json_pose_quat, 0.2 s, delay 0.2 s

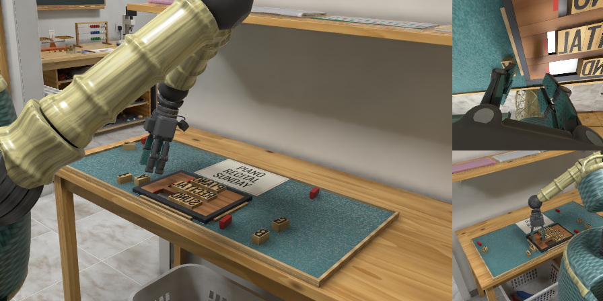R 575 6 88, -26 9 -96, -38 -93 1, 52. Camera -206 -1054 601, 67 66 -34, 71 -70 4
{"arm": {"position": [0.575, 0.006, 0.088], "rotation": [0.021, -0.971, 0.192, 0.140], "gripper": 0.052}}

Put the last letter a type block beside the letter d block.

{"arm": {"position": [0.575, 0.034, 0.087], "rotation": [0.084, -0.863, 0.473, 0.159]}}
